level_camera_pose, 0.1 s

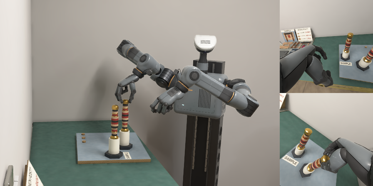R -55 382 1839, 0 100 -1, -99 0 -17, 25, tips 17 26 124, 25 67 125, 6 67 124, -14 43 56. L 111 390 1640, -18 90 39, 77 -11 63, 25, tips 18 -18 108, 26 -74 109, 6 -44 75, -13 -40 66. Camera 648, 1 18 98, 100 -4 0
R486595710500600499401500483025t500500500i500500500m500500500r500500500 L528597660482590539577489563025t500500500i500500500m500500500r500500500

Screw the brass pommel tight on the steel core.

R486595710500600500403500524010t501516496i499491498m500492497
